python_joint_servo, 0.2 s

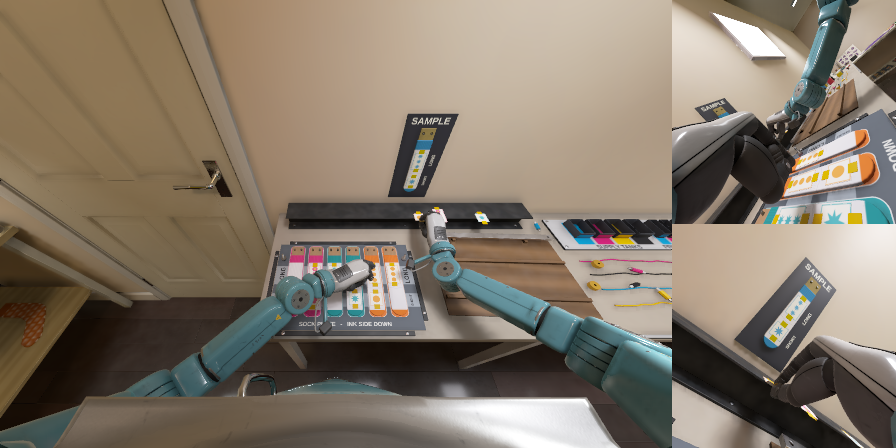R joints 31 38 -63 74 112 45 -48, 592 -283 69, 77 0 -64, 64 -12 76, 0, tips 15 40 125, 16 54 126, 6 43 74. L joints 12 12 -46 94 -127 23 140, 392 -90 66, 29 -51 -81, -40 70 -59, 0, tips 21 -44 80, 18 -48 125, 6 -43 75. Torso joints 426. Base. Head 0 50. Camera 111 0 628, 64 0 -77, 0 -100 0
right.servo_j([0.536, 0.662, -1.107, 1.297, 1.960, 0.780, -0.841])
right.gripper.move(0.000)
right.move_thumb(0.015, 0.040, 0.125)
right.move_index(0.016, 0.054, 0.126)
right.move_middle(0.006, 0.043, 0.074)
left.servo_j([0.209, 0.215, -0.803, 1.636, -2.222, 0.400, 2.448])
left.gripper.move(0.000)
left.move_thumb(0.021, -0.044, 0.080)
left.move_index(0.018, -0.048, 0.125)
left.move_middle(0.006, -0.043, 0.075)
torso.move(0.426)
base.move(0.000, 0.000, 0.000)
head.move(0.001, 0.872)

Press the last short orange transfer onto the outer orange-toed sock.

right.servo_j([0.535, 0.662, -1.107, 1.298, 1.960, 0.780, -0.842])
right.move_thumb(0.015, 0.046, 0.123)
right.move_index(0.017, 0.047, 0.124)
right.move_middle(0.006, 0.043, 0.071)
left.move_thumb(0.021, -0.045, 0.080)
left.move_index(0.017, -0.048, 0.124)
left.move_middle(0.006, -0.044, 0.075)
head.move(0.000, 0.871)
